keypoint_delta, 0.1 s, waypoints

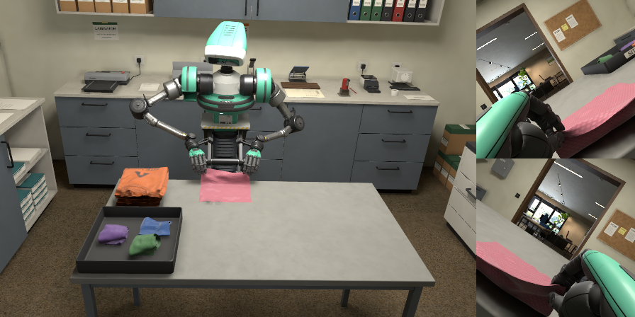R -139 952 1794, 27 79 -55, 19 -61 -77, 0, tips 14 45 122, 19 56 125, 4 54 124, -13 51 122, -28 53 109. L 71 952 1798, -21 79 -58, 10 61 79, 0, tips 16 -46 122, 22 -59 126, 4 -54 124, -13 -51 122, -27 -53 110. Base. Camera 1012, 1 44 90, 100 -3 0

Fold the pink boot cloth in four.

R500492490500505510500506509t505523488i501483493m501494497r500500500l500500500 L500493490500507513499504505t503478489i498518493m500506498r500500500l500500500 B500500500
